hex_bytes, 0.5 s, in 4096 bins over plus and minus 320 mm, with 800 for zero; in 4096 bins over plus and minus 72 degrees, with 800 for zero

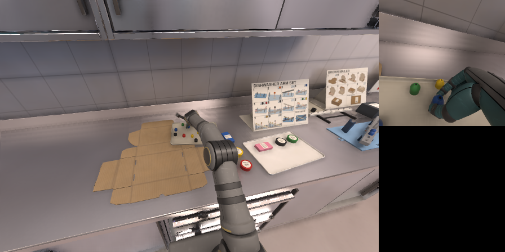R -7 550 717, -35 91 23, 53 -1 85, 5, tips 14 27 104, 14 54 105, 5 37 59. Base. Camera 565, 0 61 80, 100 0 0

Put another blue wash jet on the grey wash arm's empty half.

74386C691800800800FFF7FE7E28087FC8148068008007F7800800800
